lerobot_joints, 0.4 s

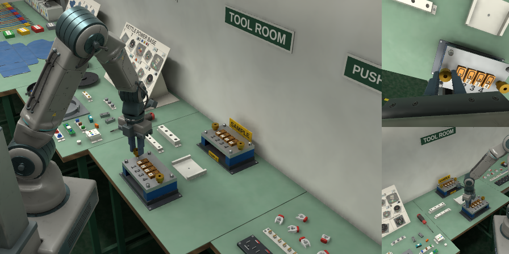R joints 81 25 51 134 -35 36 -159, 340 -208 105, -1 1 -100, -42 -91 0, 25. Torso joints 513. Base. Camera -789 -606 943, 83 15 -53, 18 -98 0
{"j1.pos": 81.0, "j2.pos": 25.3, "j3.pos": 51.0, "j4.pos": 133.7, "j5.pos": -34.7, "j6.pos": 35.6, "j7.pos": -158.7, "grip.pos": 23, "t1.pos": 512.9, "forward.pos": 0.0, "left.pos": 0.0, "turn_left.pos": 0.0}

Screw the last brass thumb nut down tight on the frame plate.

{"j1.pos": 81.6, "j2.pos": 24.9, "j3.pos": 51.7, "j4.pos": 133.5, "j5.pos": -33.9, "j6.pos": 36.2, "j7.pos": -159.4, "grip.pos": 0, "t1.pos": 512.1, "forward.pos": 0.0, "left.pos": 0.0, "turn_left.pos": 0.0}
